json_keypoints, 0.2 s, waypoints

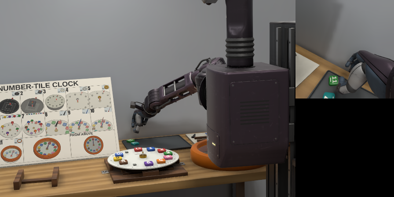R 247 -753 829, 35 -17 -92, 8 -98 21, 18, tips 14 18 91, 14 61 91, 6 36 62, -8 34 55, -18 33 50. Base. Camera 391 1105 1276, -11 -98 -17, -99 12 -4
{"arm": {"points": [204.5, -732.4, 940.0, 245.2, -734.2, 825.5, 248.1, -771.2, 833.4], "thumb": [13.7, 18.0, 91.0], "index": [13.8, 60.9, 91.2], "middle": [5.7, 36.2, 62.0], "ring": [-8.4, 33.6, 55.1], "little": [-17.7, 32.6, 50.0]}, "base": [0.0, 0.0, 0.000]}

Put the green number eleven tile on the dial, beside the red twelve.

{"arm": {"points": [207.5, -739.7, 928.3, 249.2, -746.8, 814.4, 249.4, -784.0, 823.2], "thumb": [14.5, 17.4, 91.2], "index": [13.4, 60.5, 91.2], "middle": [5.7, 36.7, 61.9], "little": [-18.2, 32.7, 49.3]}, "base": [0.0, -0.1, 0.000]}
